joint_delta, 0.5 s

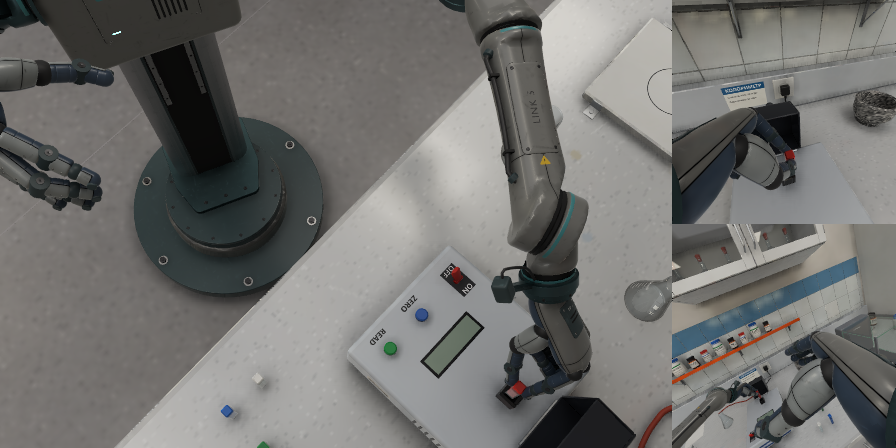R joints 148 73 82 130 75 61 -87, 434 -72 485, 33 84 -43, 94 -30 14, 93, tips 15 -10 122, 21 103 119, 4 105 123, -13 105 119, -28 101 98. L joints 102 44 73 62 -73 -45 69, 770 267 163, 24 -50 -83, -89 -45 1, 0, tips 15 -36 122, 17 -59 122, 7 -33 70, -8 -29 64, -17 -31 57. Torso joints 789. Camera 770 22 1028, -30 12 -94, 37 93 0

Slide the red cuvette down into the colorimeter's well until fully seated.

L490499501485506511480500t503487495i502512497m500500500r500500499l501500501
